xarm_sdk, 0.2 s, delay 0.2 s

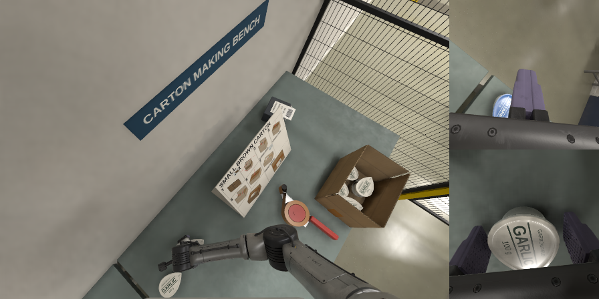R 106 139 882, 0 0 -100, 80 60 0, 90. L -361 -82 1097, -45 -58 -68, -88 14 46, 0. Base. Head 0 69. Camera 216 0 1765, 36 0 -93, 0 -100 0
right.set_servo_cartesian([106.4, 138.9, 882.2, -179.9, -0.1, 126.8])
right.set_gripper_position(812)
left.set_servo_cartesian([-360.7, -82.2, 1097.0, 146.2, -35.1, -78.1])
left.set_gripper_position(0)
base.move(0.0, 0.0, 0.0)
head.move(0.0, 68.7)

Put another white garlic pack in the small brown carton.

right.set_servo_cartesian([106.5, 138.8, 882.3, -179.9, -0.1, 126.8])
right.set_gripper_position(550)
left.set_gripper_position(4)
base.move(0.2, -0.1, 0.0)
